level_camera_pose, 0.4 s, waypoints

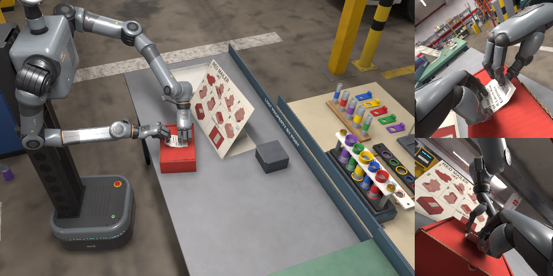R -192 1239 1226, 60 79 12, 79 -61 7, 0, tips 17 38 123, 24 54 124, 6 55 124, -13 51 120. L -125 1260 1248, -6 100 -2, -17 1 99, 28, tips 17 -25 124, 26 -70 124, 6 -68 123, -15 -70 121. Base. Camera 1353, 0 71 70, 100 0 0
R452810557560579512579439507000t500500500i500500500m500500500r500500500 L469815562494600498483501599028t500500500i500500500m500500500r500500500 B500500500

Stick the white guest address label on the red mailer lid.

R452810556560579512579439507021t500487501i501509500m500509501r499513500 L469816562493600499483500599036t500503500i500500501m500490504
